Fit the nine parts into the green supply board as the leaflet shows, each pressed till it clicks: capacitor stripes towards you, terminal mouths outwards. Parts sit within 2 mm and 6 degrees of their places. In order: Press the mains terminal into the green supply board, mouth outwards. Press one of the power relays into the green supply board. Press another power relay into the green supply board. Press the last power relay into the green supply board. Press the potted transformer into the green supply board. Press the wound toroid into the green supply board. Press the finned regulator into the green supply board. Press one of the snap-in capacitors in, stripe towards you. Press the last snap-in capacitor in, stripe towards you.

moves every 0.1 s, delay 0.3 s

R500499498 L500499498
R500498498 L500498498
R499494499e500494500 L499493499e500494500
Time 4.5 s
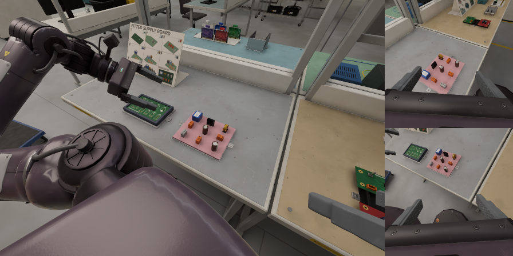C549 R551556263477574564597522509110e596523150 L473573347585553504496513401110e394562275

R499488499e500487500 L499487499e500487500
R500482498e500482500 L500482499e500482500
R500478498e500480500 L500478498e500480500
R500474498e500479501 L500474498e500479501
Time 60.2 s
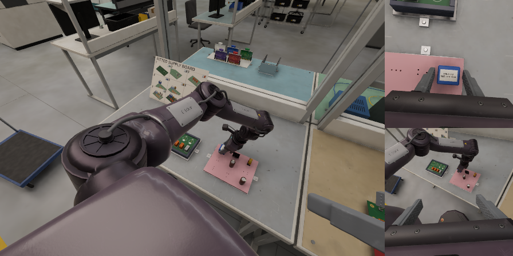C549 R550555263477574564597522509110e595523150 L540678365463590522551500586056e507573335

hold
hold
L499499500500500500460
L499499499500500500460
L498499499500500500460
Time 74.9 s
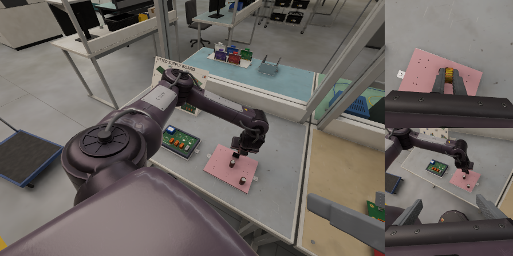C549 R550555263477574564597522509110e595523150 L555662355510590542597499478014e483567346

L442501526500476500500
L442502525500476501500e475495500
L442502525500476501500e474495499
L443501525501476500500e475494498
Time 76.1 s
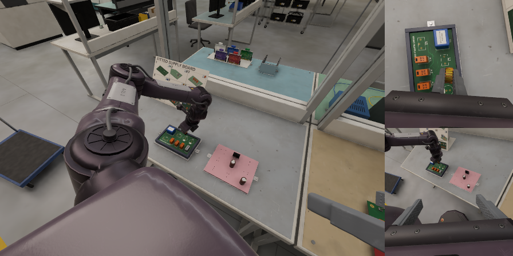C549 R550555263477574564597522509110e596523150 L485666388467590528564500577014e449564346

L499509499500499500500
L500504498
L500501498
hold
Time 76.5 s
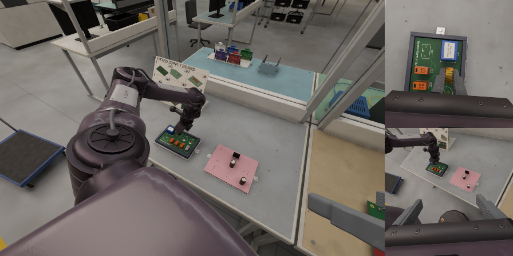C549 R550555263477574564597522509110e596523150 L478672391463590523551500586014e451566346

hold
hold
hold
hold
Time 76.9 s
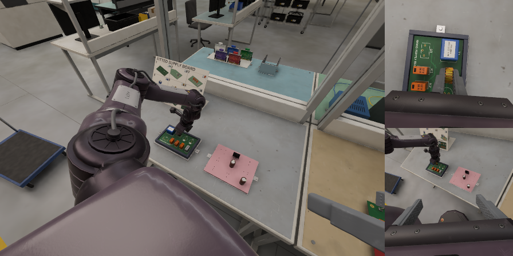C549 R550555263477574564597522509110e596523150 L478674391463590522551500586014e452567346

L501498498
hold
L500498498
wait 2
L500502499
L500504499
L499503499
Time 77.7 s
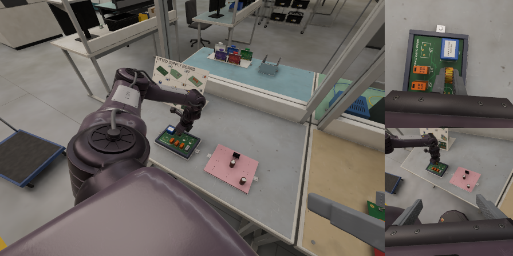C549 R550555263477574564597522509110e596523150 L478674390463590522551500586014e452567346

hold
L499499499
L499499499
L499499498
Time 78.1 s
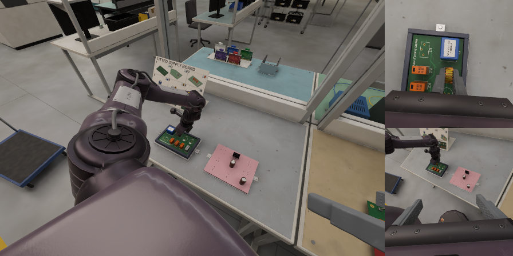C549 R550555263477574564597522509110e596523150 L478675391463590522551500586014e452568346

L499499497
L500499497
L501500498
L501502499
L500503499
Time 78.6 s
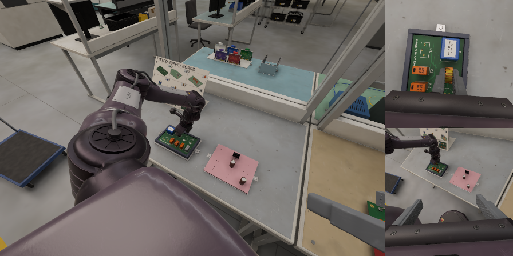C549 R550555263477574564597522509110e596523150 L477675390463590522551500586014e452568346

hold
L499501499
hold
hold
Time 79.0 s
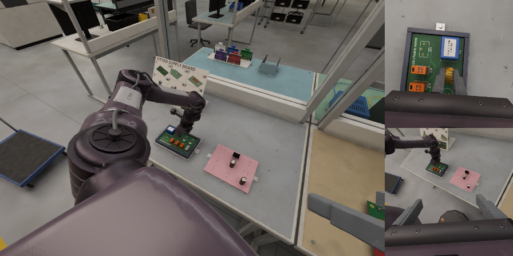C549 R550555263477574564597522509110e596523150 L478676391462590522551500586014e453568346

L499503499
L499506499
L499508499
L499510499
L500510499
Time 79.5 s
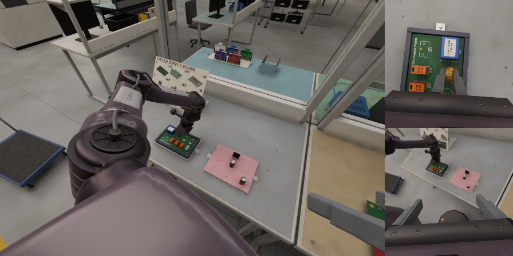C549 R550555263477574564597522509110e596523150 L478676391462590522551500586014e453568347

hold
L499508499
L499505499
L499503499
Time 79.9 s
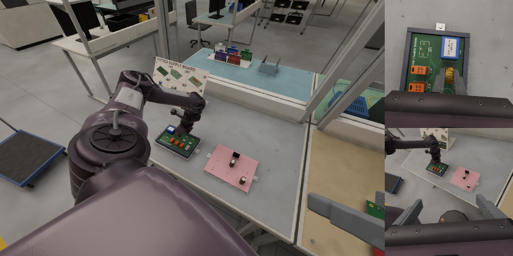C549 R551556263477573564597522509110e596523151 L478677392462590523551500586014e454569348

L500502499
hold
hold
hold
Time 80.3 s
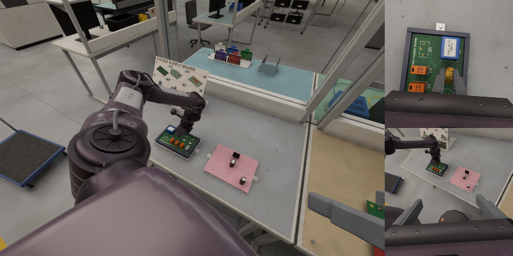C549 R551555263477574564597522509110e596523151 L478677391462590523551500586014e453569347

hold
L500502499500500499511
hold
hold
hold
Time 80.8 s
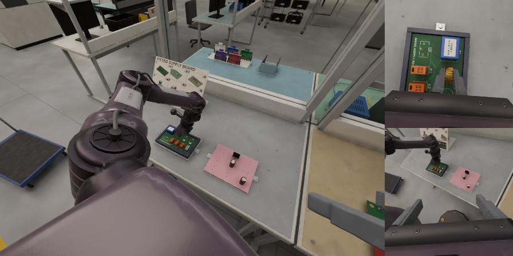C549 R550555263477574564597522509110e596523150 L478677391462590523551500586014e453569347

L499493499
L499483498500500500500
L500476498500501500500
L502472498500503500500
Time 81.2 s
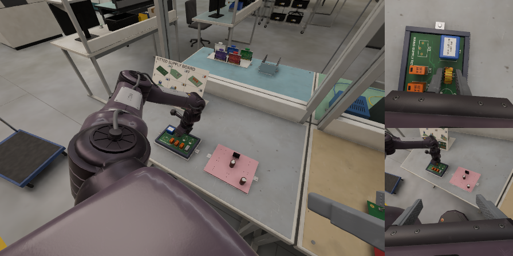C549 R550555263477574564597522509110e596523150 L478678391463590523551500586025e453569346

L509474496500512500500
L520481493500526500500
L528488490500536500500
L532493488500540500500
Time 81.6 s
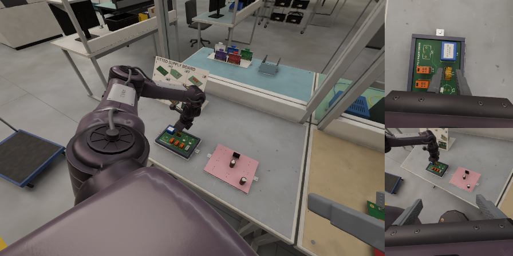C549 R550555263477574564597522509110e596523150 L479667390464590524555500583025e449565346

L535496486500541500500e489494497
L538498485500542500500e492493498
L541498483500542500500
L543499481500542500500
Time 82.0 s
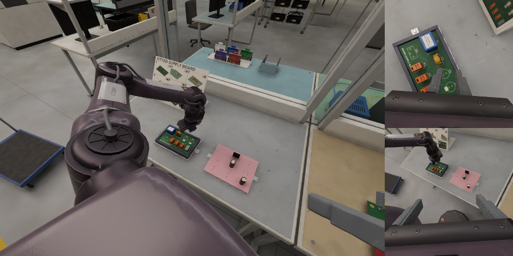C549 R550555263477574564597522509110e596523150 L491662386482590539591500542025e442561344

L544499480500543500500
L544499479499543499500
L544499478499542499500
L545499478500543500500
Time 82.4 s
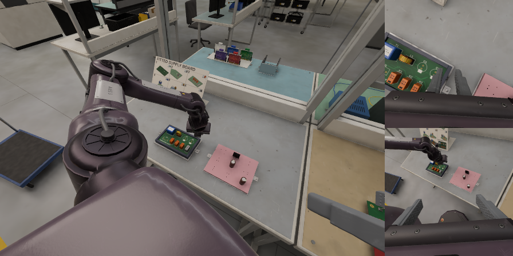C549 R550555263477574564597522509110e596523150 L510662379508590542598501479025e439560343

L544499477500543500500
L543498477500542499500
L540498478500542499500e526500508
L535499479500542500500e530500508
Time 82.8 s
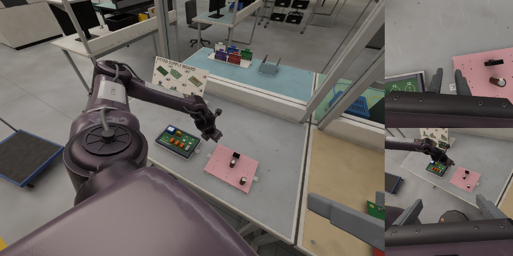C549 R550555263477574564597522509110e596523150 L530662370532591528565501424025e441560344

L530500481500542500500e532502507
L526503481500541501500
L523504484500536500500
L518506486500529500500
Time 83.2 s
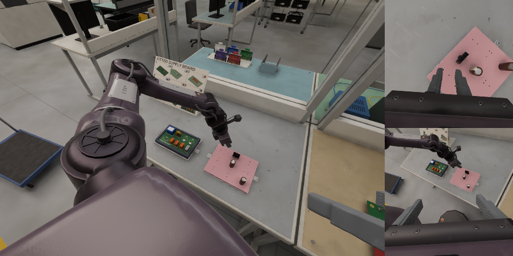C549 R550555263477574564597522509110e596523150 L547662361542591503506500400025e451561347

L513508490500521500500
L507508494500512500500
L502507497500506500500
L500504498
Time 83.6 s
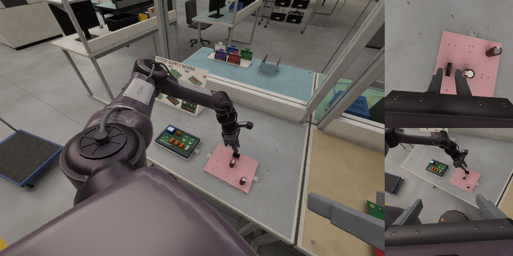C549 R550555263477574564597522509110e595523150 L556665354538591482456500410025e465562349

L499502499
hold
hold
hold
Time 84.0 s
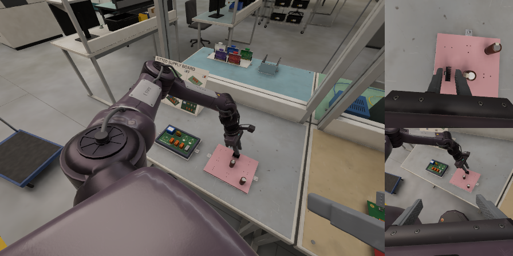C549 R550555263477574564597522509110e595523150 L557667353536591478449500414025e471563349

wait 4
L498509499
L498518499
L499520499
L500516499
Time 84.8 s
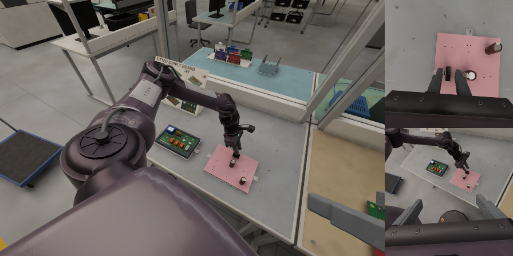C549 R550555263477574564597522509110e595523150 L557668353536591479449500414025e471563349

L500509499
L499503499
hold
hold
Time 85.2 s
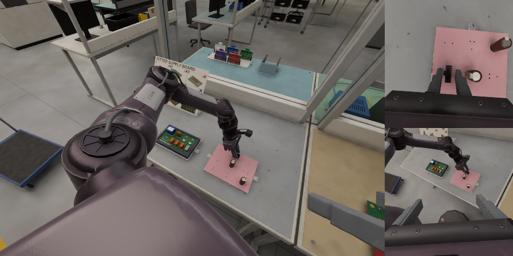C549 R550555263477574564597522509110e595523150 L557676353536591478449500414025e474567348

hold
L500499499
L500499499500500500475
hold
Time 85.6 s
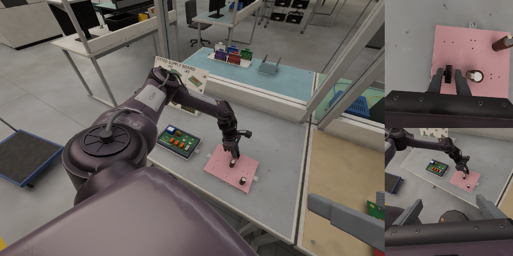C549 R550555263477574564597522509110e595523150 L557677354536591479449500414025e474568348

hold
hold
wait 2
L499498499
L499490499
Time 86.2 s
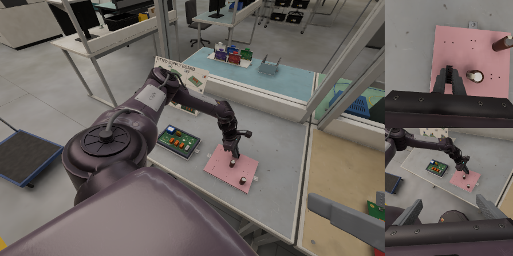C549 R550555263477574564597522509110e595523150 L557677354536591478449500414012e474568348

L499481499
L497475500500496500500
L492474502500491500500
L482478506500480500500
L474484511500468500500
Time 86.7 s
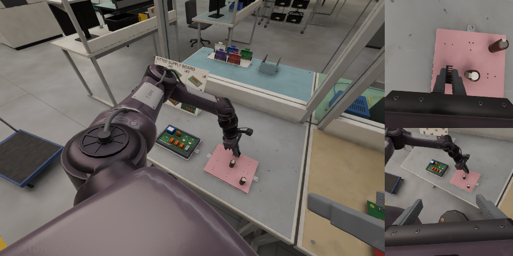C549 R550555263477574564597522509110e595523150 L557672353536591479450500414012e472566348

L467490513500462500500
L464494514500460500500
L460497515500460500500
L457497516500460500500
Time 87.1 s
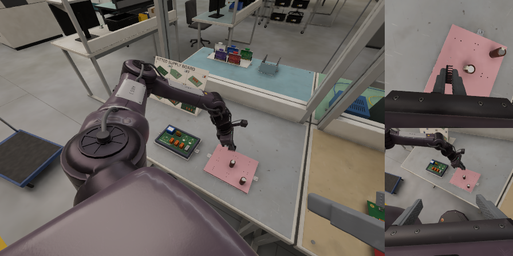C549 R550555263477574564597522509110e595523150 L548663358541591494485500401012e458562348

L453497516500459500500
L451498516500459500500
L450498517501459500500
L450497516501459500500
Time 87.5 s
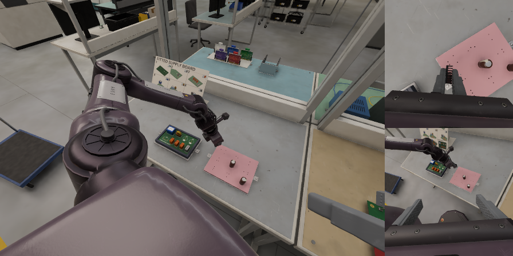C549 R550555263477574564597522509110e596523150 L530662365537591519545500411012e441560344

L449497515500460500500
L449497514500459500500
L449498514500459501500
L449498513500459501500
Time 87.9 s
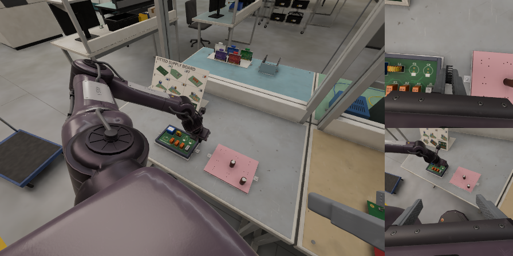C549 R550555263477574564597522509110e596523150 L508661373519591538589500455012e431557339

L451497512500459500500
L453498511500460500500
L457499509499460501500
L461501507499460501500
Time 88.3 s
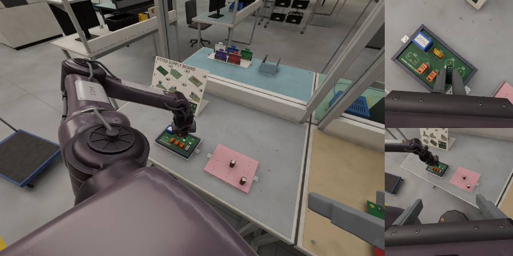C549 R550555263477574564597522509110e596523150 L485660379494591542599500515012e427556337

L466504505500463500500
L471508504500468500500e512503508
L480515502500479500500e514503508
L491520501501490500500
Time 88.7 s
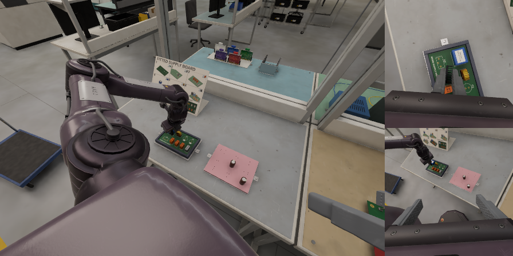C549 R550555263477574564597522509110e596523150 L467661384471591530572500569012e429557338

L497519499
L499513498
L500506498
L500502498
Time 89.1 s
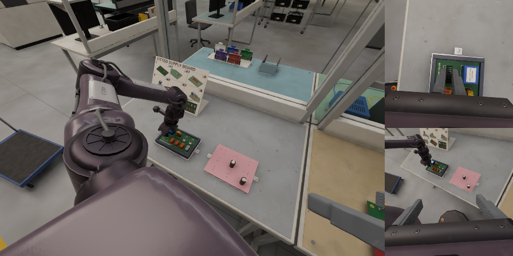C549 R550555263477574564597522509110e596523150 L460668385464591522551500586012e434558341

hold
L500500499
hold
hold
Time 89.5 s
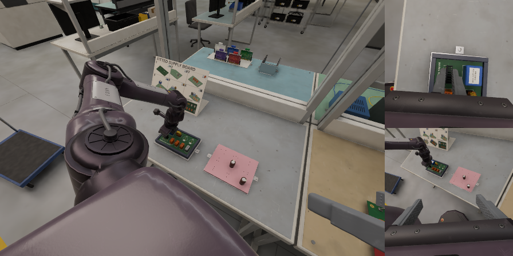C549 R550555263477574564597522509110e596523150 L459671385464591522551500586012e435560341

hold
hold
L500498498
hold
L501498499
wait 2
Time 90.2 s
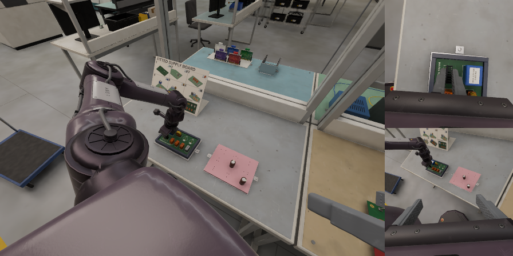C549 R550555263477574564597522509110e596523150 L460671385464591522551500586012e435560342

hold
L499502498
L499504498
L499503499
hold
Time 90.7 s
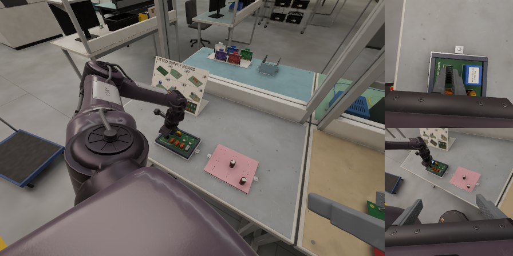C549 R550555263477574564597522509110e596523150 L460671385464591522551500586012e436560342

L499499499
L498499499
L498499498
L499499497
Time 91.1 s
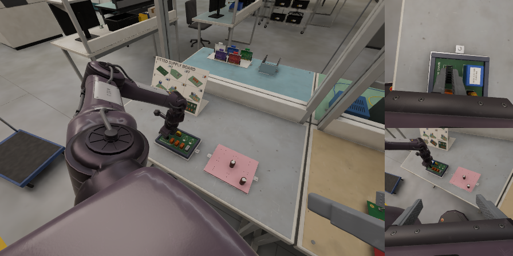C549 R550555263477574564597522509110e596523150 L460673385464591522551500586012e436560342

L501499498
L502500498
L501502499
L500504499
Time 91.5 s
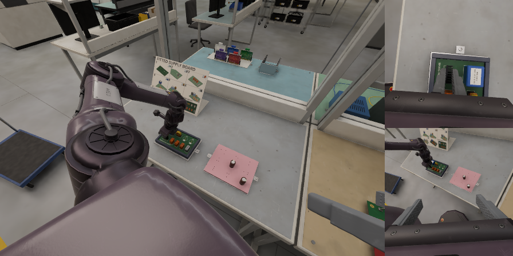C549 R550555263477574564597522509110e596523150 L459673385464591522551499586012e436560342

hold
hold
hold
L500504499
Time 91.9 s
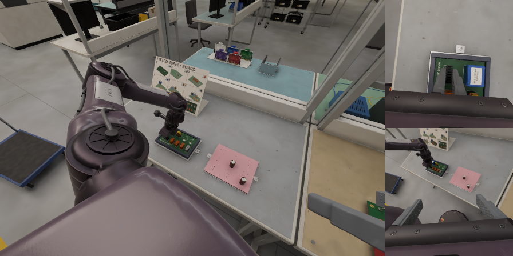C549 R550555263477574564597522509110e596523150 L459674385464591522551500586012e437561342

L500506499
L499508499
L499510499499500499500
L500510499
hold
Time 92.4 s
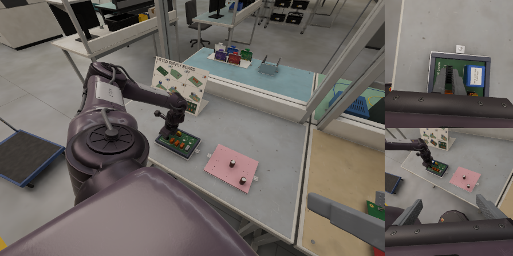C549 R550555263477574564597522509110e596523151 L459674386463590522551500586012e437561343

L500508499
L500505499
L500503499
L500502499
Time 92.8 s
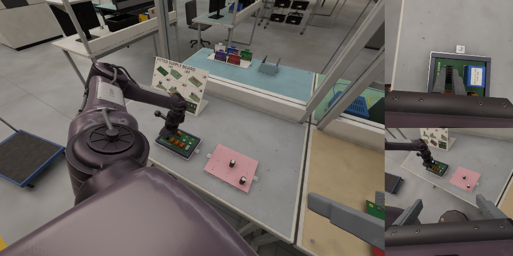C549 R551556263477574564597522509110e596523151 L459675386463590522551500586012e438561344

hold
hold
L500502499499500499525
hold
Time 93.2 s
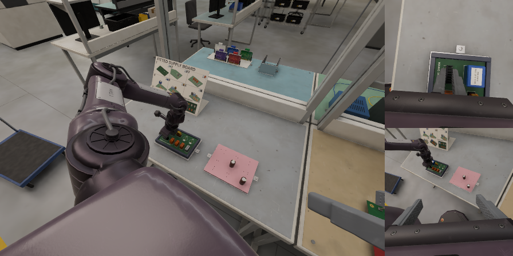C549 R551555263477574564597522509110e596523150 L459674385463590522551500586012e437561343

hold
L500502499500500499500
hold
hold
hold
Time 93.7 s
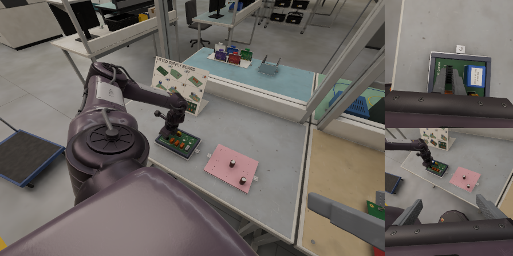C549 R551555263477574564597522509110e596523150 L459674385463590522551500586012e438561343

hold
L500493498
L500485498
L502478498500501500500
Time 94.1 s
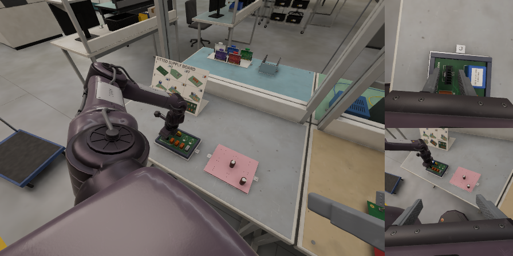C549 R550555263477574564597522509110e596523150 L459675385464591521551500586037e437561342

L504475496500502500500
L512477491500505500500
L522484484500509500500
L532491479500513500500
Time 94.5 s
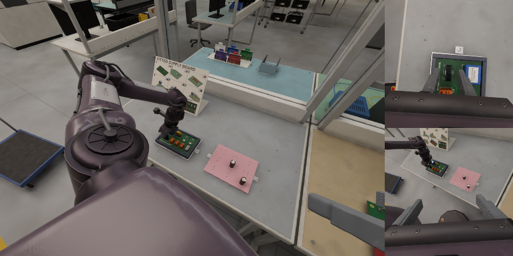C549 R550555263477574564597522509110e596523150 L460668384464591522552500585037e435559341

L538495475500516500500
L542498472500517500500
L546500469500518500500
L550500467500518500500e531508512
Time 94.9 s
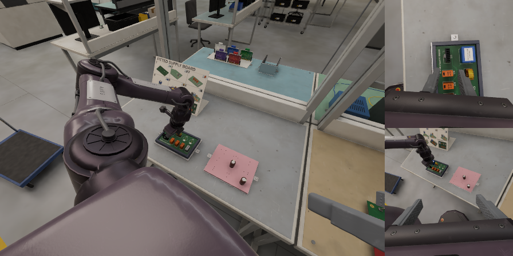C549 R551555263477574564597522509110e596523150 L471662378469591527565500576037e434558341

L551500466500518500500e539507512
L552499466500518500500
L552500464499518500500e546509508
L552500464499518500500e552499508
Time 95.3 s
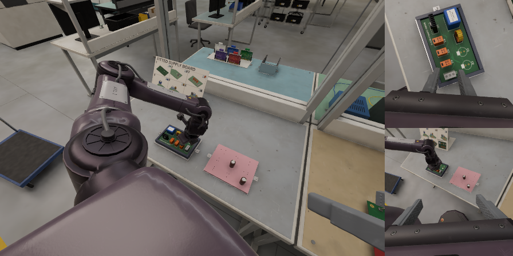C549 R550555263477574564597522509110e596523150 L492662364477591535583500555037e443561345

L551500465500518500500e562490504
L551500465500518500500e563487500
L551499466500518500500e560491493
L549499467500518500500e551497490
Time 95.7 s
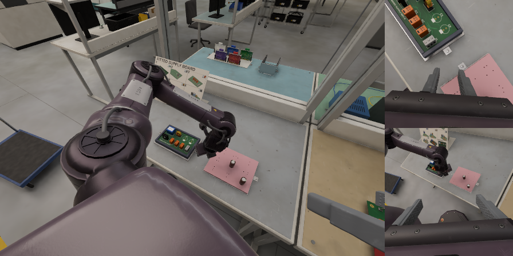C549 R550555263477574564597522509110e596523150 L515663349488591539595500530037e463563349

L547500468499518500500e543502487
L543501469499517500500
L539502473500517499500
L533505478500515499500
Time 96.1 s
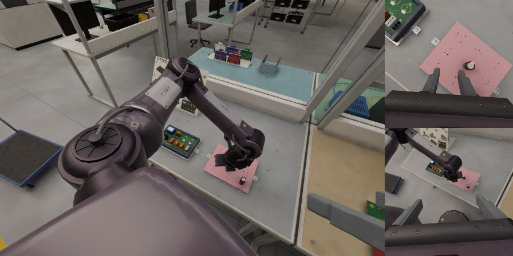C549 R550555263477574564597522509110e595523150 L537663334499591541600501502037e489559346

L525508482499512500500
L517509487499508500500
L509510493500504499500
L503508497
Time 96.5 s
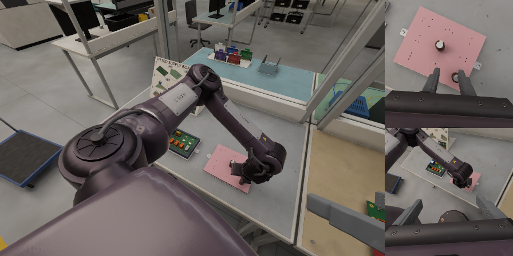C549 R550556263477574564597522509110e595523150 L553664324507591540598500481037e503562340

L499504500
L499501500
hold
hold
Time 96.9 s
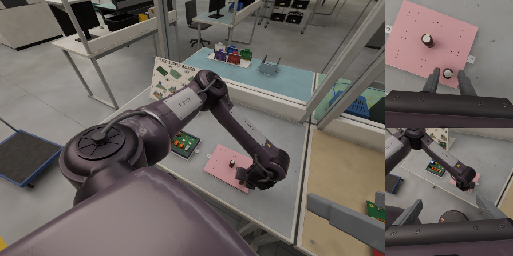C549 R550556263477574564597522509110e595523150 L558669321511591539596500473037e507564338

hold
hold
L498500501
hold
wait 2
